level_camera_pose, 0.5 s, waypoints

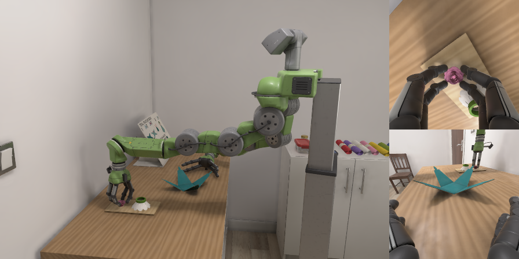R 26 624 1674, -38 21 -90, -92 0 39, 126, tips 18 -101 127, 18 102 129, -18 98 133, -18 -102 129. L -323 623 1305, 0 100 0, 70 0 71, 23, tips 18 19 147, 18 -20 147, -18 -20 147, -18 19 147. Base. Camera 657, 0 22 97, 100 0 0
R507656668462521410408500539126t500500500i500500500m500500500r500500500 L419656576500600500570500571023t500500500i500500500m500500500r500500500 B500500500

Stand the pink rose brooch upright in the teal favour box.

Rt500501500i500501500m500504496 L419656576500600500570500571000t500489497i500515496m500514496r500484495
